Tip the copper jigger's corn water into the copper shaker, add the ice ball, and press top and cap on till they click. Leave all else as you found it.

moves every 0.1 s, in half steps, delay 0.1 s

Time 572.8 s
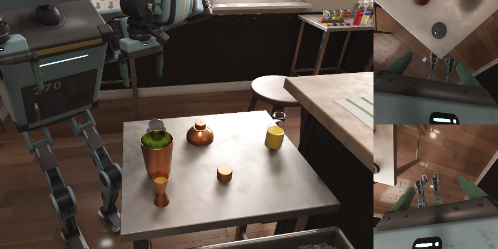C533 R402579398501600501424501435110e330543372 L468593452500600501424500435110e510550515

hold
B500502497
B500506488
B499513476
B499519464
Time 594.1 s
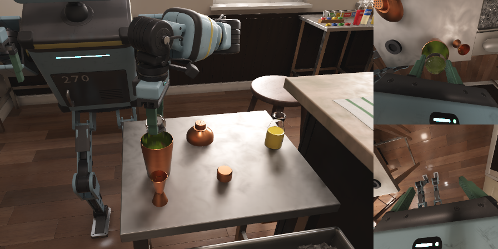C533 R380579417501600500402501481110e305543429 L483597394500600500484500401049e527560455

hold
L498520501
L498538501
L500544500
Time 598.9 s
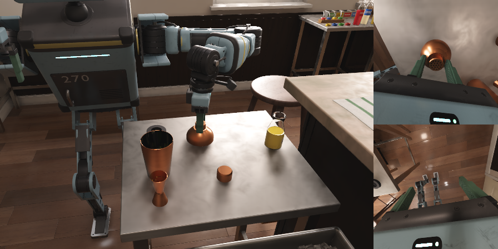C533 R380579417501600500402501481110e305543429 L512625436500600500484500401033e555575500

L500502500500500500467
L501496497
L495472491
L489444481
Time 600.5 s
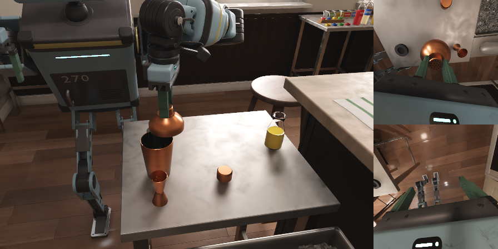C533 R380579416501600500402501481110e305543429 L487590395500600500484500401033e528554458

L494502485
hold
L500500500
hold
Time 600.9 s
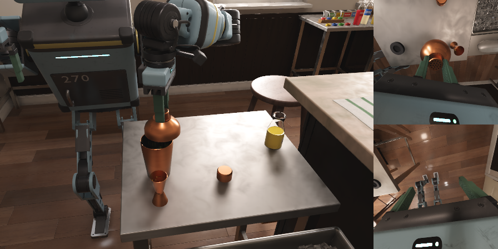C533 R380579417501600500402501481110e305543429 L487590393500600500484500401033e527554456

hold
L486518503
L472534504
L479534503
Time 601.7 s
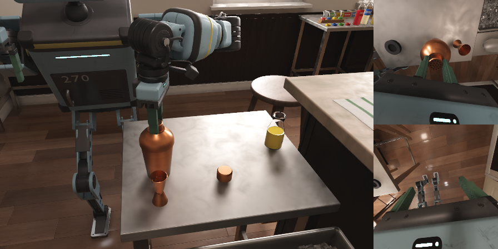C533 R380579417501600500402501481110e305543429 L483599394500600500484500401033e527558455

L500548500
L502550499
L501546497
L501528497
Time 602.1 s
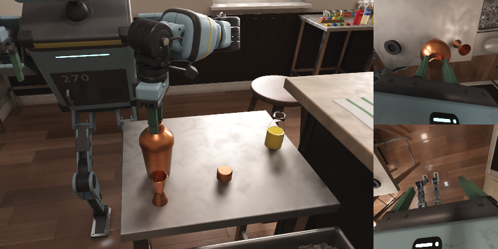C533 R380579417501600500402501481110e305543429 L483599394500600499484499401033e528559455

L502508499
L500492500e499490503
L500482500e497484502
L500480500
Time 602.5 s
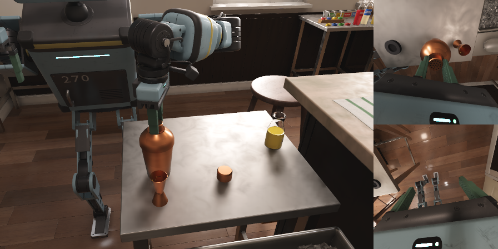C533 R380579416501600500402501481110e305543429 L483598394500600500484500401033e527558455

hold
hold
hold
L498504501
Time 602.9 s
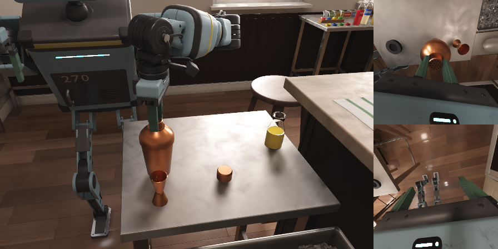C533 R380579416501600500402501481110e305543429 L483597394500600500484500401033e527557455

L498512501
L500512500
L500508500500500500515
L500504500
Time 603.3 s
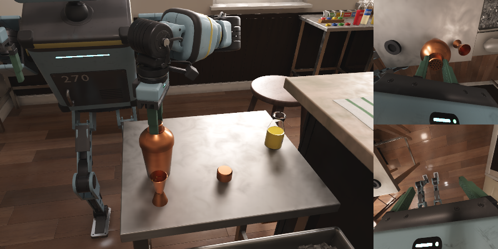C533 R380579417501600500402501481110e305543429 L483599394500600500484500401036e527558455

hold
hold
L500496500500500500508
L503470501
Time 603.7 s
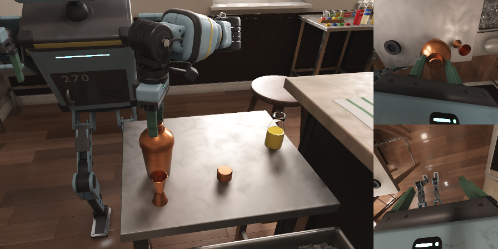C533 R380579417501600500402501481110e305543429 L483599394500600500484500401056e527558455

L510450501500500500509
L540474498
L571518496
L587550494e536528527
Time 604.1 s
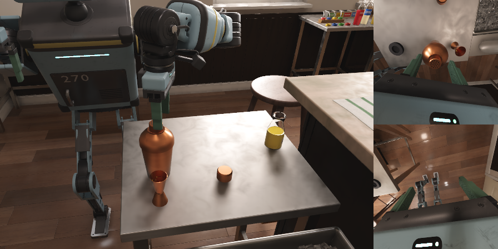C533 R380579417501600500402501481110e305543429 L488593394500600500484500401065e528556456

L585562495e535528528
L580568495e531532526
L579568496e527532524
L579566496
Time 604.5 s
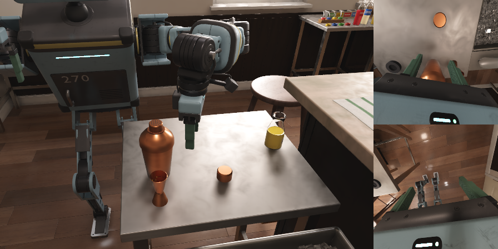C533 R380579417501600500402501481110e305543429 L509609392500600500484500401065e537564463

L578566495
L570560497
L556548498
L540534498
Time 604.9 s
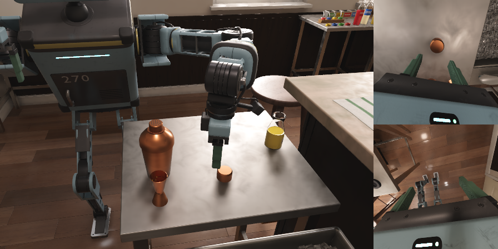C533 R380579417501600500402501481110e305543429 L522620391500600500484500401065e540569466

L524522498
L511508499
L503502501
L500500500
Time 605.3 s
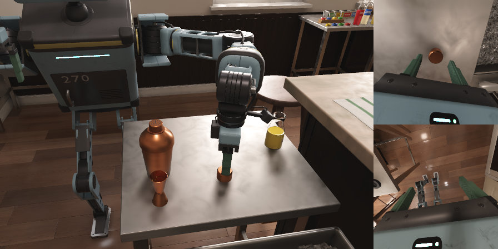C533 R380579417501600500402501481110e305543429 L527624391500600500484500401065e541572467

hold
hold
L500522500500500500494
L498542501500500500490
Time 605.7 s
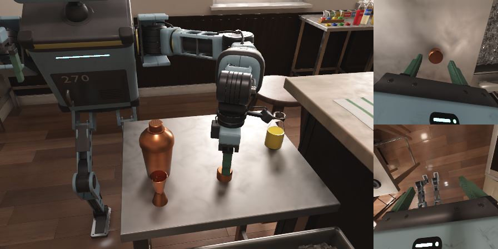C533 R380579417501600500402501481110e305543429 L527626391500600500484500401064e541573467

L501548502
L500538500
L500522500
hold
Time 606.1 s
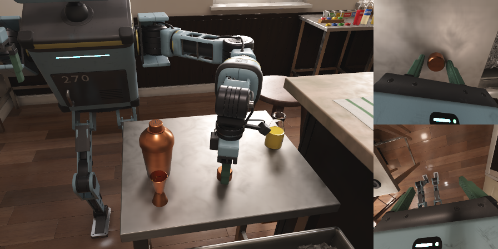C533 R380579417501600500402501481110e305543429 L527634391500600500484500401055e541576467

hold
L500500500500500500460
L500500500500500500460
L500500500500500500460
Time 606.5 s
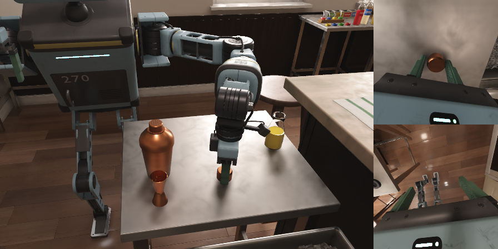C533 R380579417501600500402501481110e305543429 L527634391500600500484500401042e541576467

L500500500500500500490
L498494501500500500490e499488498
L491468501500500500490
L479438500
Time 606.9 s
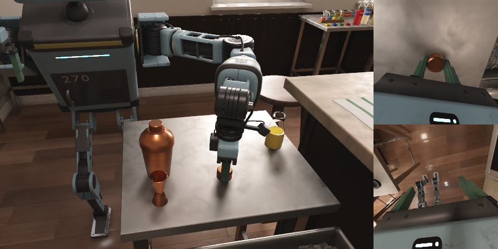C533 R380579417501600500402501481110e305543429 L527633391500600500484500401040e541575467

L458422503
L440416504
L433412504
L430412503e478456482
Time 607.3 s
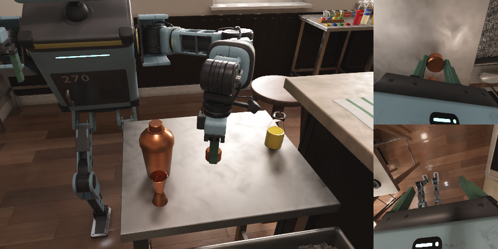C533 R380579417501600500402501481110e305543429 L517616392500600499484499401040e540569466

L432412502e474456478
L433412504e472458479
L431414505e467454479
L430420503
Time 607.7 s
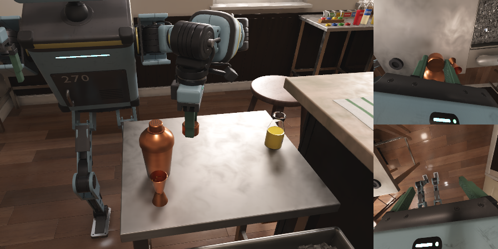C533 R380579417501600500402501481110e305543429 L502597393500600499484500401040e534560462

L429448504
L430480503
L448500502
L468508500
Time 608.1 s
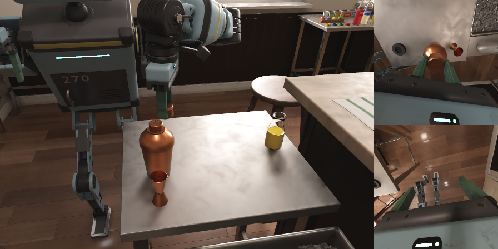C533 R380579417501600500402501481110e305543429 L487587394500600500484500401040e527553457

L485508502
hold
L500500500
hold
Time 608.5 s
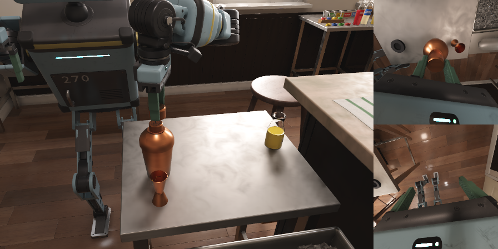C533 R380579417501600500402501481110e305543429 L484589394500600500484500401040e526554456

hold
hold
L497510499
L492520498
